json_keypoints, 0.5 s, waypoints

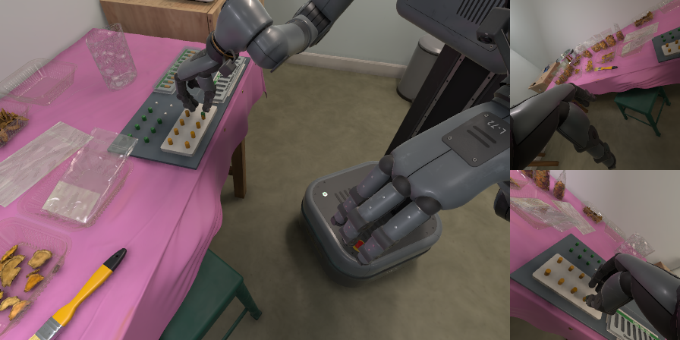R 576 -157 797, 1 -1 -100, 81 -59 1, 13, tips 16 32 124, 25 61 124, 6 62 125, -13 40 66. L 449 274 936, 0 0 -100, -100 0 0, 96, tips 17 13 122, 29 -106 123, 6 -107 125, -18 -107 121. Camera 652 367 1206, -24 -58 -78, -93 37 1
{"right": {"points": [575.2, -155.7, 916.6, 562.6, -147.1, 796.4, 589.2, -166.6, 796.8], "thumb": [16.3, 32.1, 123.7], "index": [24.8, 61.4, 124.0], "middle": [5.6, 61.8, 125.0], "ring": [-13.1, 40.3, 65.8]}, "left": {"points": [448.9, 273.9, 1055.5, 390.8, 273.9, 935.5, 506.8, 273.8, 935.5], "thumb": [16.9, 12.7, 121.9], "index": [29.1, -106.0, 123.5], "middle": [5.6, -106.9, 124.6], "ring": [-18.0, -107.0, 121.0]}}

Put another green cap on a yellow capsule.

{"right": {"points": [672.5, -226.2, 914.6, 659.9, -217.6, 794.4, 686.6, -237.2, 794.7], "thumb": [16.4, 31.8, 123.7], "index": [24.8, 61.4, 125.0], "middle": [5.6, 62.4, 124.8], "ring": [-13.2, 40.4, 66.1]}, "left": {"points": [449.1, 273.8, 1055.4, 391.0, 273.8, 935.5, 507.0, 273.7, 935.3]}}
